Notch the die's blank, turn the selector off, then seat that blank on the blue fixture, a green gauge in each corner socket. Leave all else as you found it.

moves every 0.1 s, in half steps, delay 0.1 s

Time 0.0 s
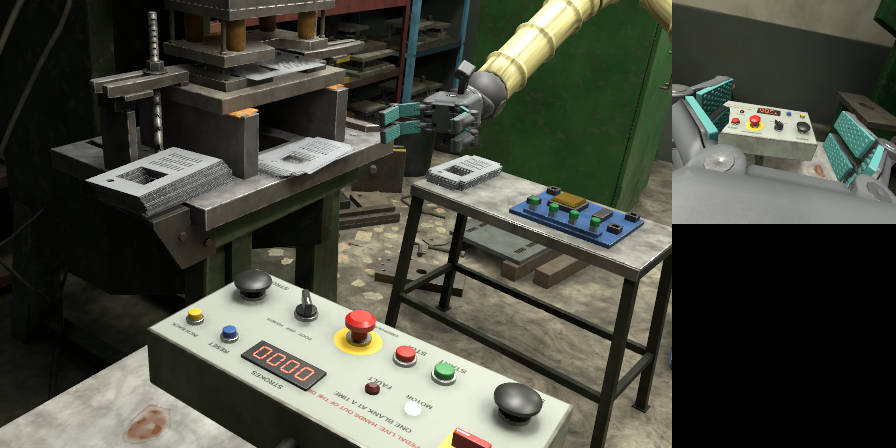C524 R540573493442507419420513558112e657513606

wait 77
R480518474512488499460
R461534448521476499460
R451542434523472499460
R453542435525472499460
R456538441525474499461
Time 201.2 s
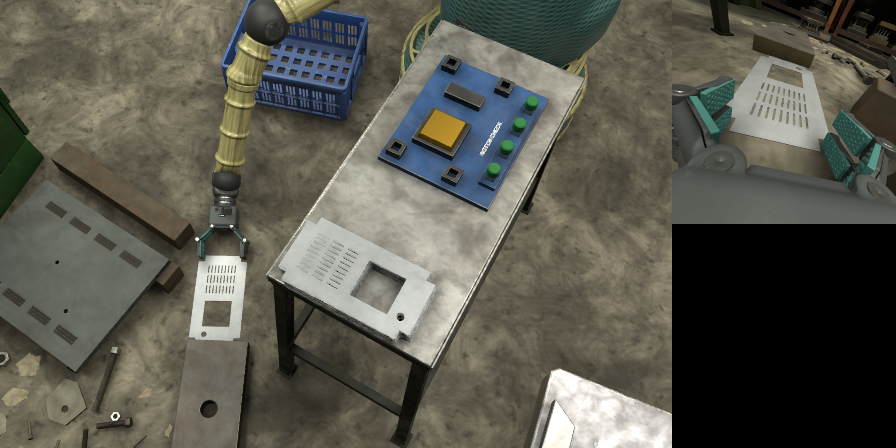C564 R406927437496525403400500504109e447813549

hold
hold
hold
hold
hold
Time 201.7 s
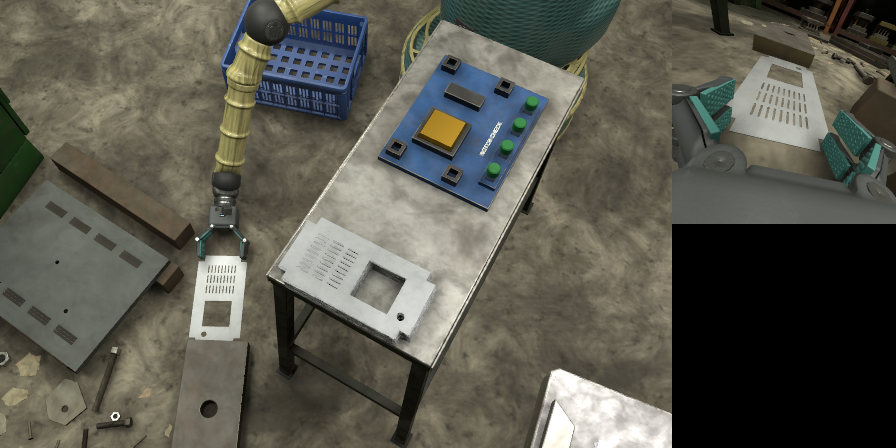C564 R406927437496525403400500504109e447813549

hold
hold
hold
hold
hold
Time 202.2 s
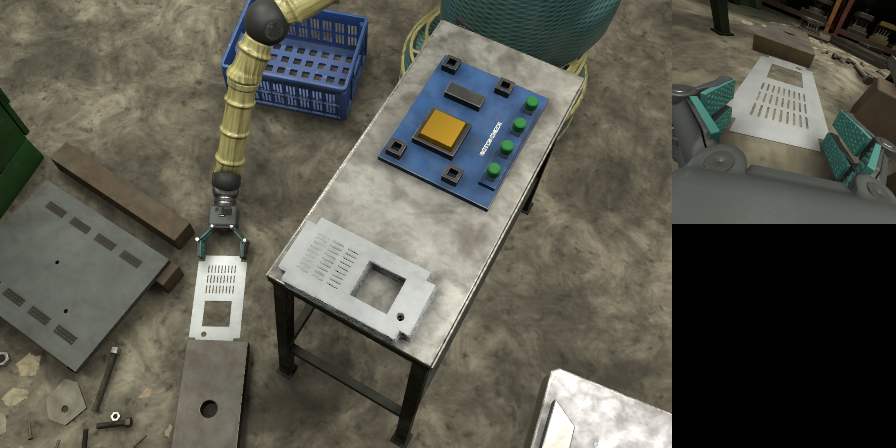C564 R406927437496525403400500504109e447813549

hold
hold
hold
hold
hold
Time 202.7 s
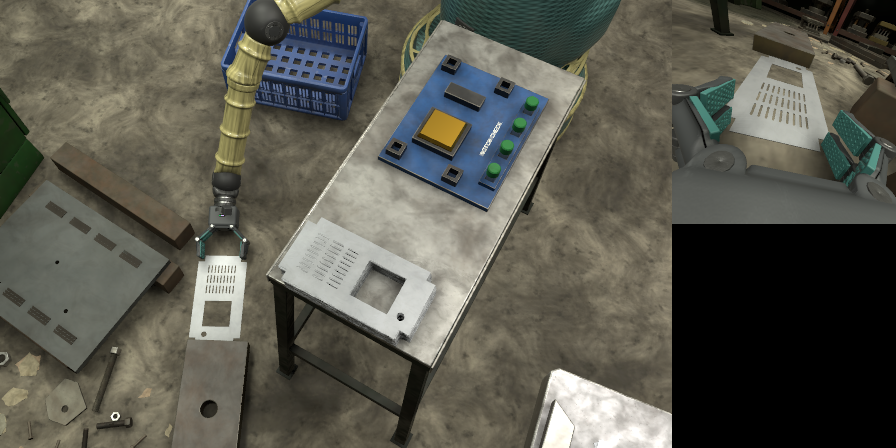C564 R406927437496525403400500504109e447813549

hold
hold
hold
hold
hold
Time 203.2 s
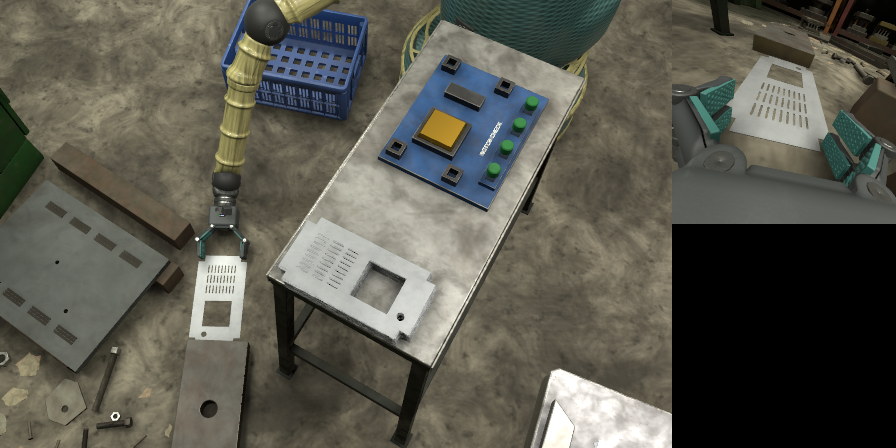C564 R406927437496525403400500504109e447813549

hold
R500500500494498500500
R500500503490498499500
R500502503493500499500
hold
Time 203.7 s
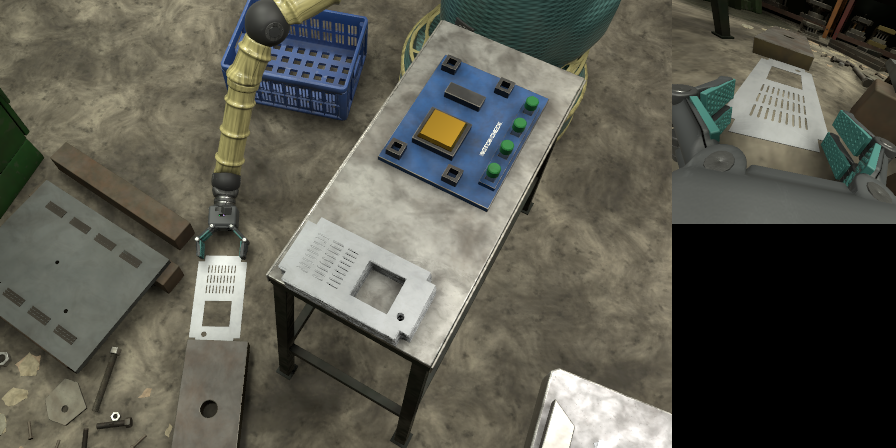C564 R406927437497523403400501503109e447814550

hold
R502504501
hold
hold
hold
